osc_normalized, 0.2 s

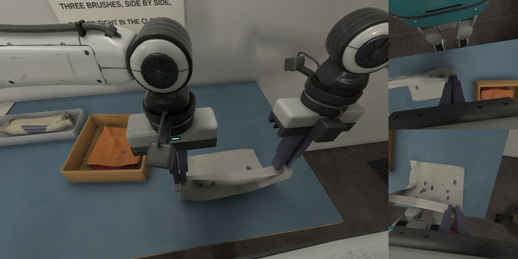R 304 -244 170, -7 3 -100, -4 -100 -3, 10. L 313 -12 171, -6 0 -100, 4 100 0, 2. Base. Head -10 50. Camera 146 -14 520, 63 -11 -76, -18 -98 0

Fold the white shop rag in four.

[-0.071, 0.000, -0.045, 0.011, 0.058, 0.000, 0.88, -0.072, -0.002, -0.046, -0.003, 0.033, 0.000, 0.94, 0.000, 0.000, 0.000, 0.000, 0.000]
